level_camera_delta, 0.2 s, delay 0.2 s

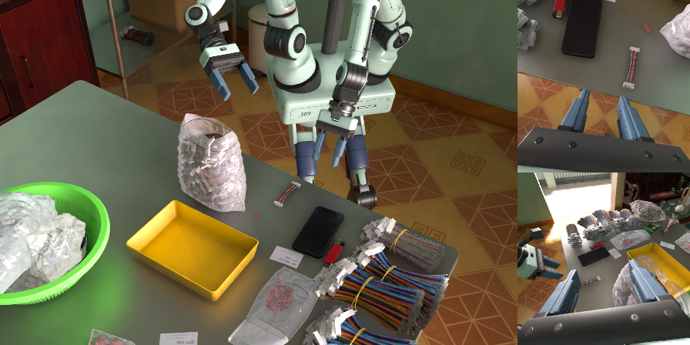R -43 750 1168, 48 46 -75, -78 -17 -60, 76. L 183 947 1144, -27 85 -46, -86 0 50, 44. Camera 1029, 0 66 75, 100 -1 0

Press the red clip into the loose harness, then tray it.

R566543397515469549488 L620465529497491501505
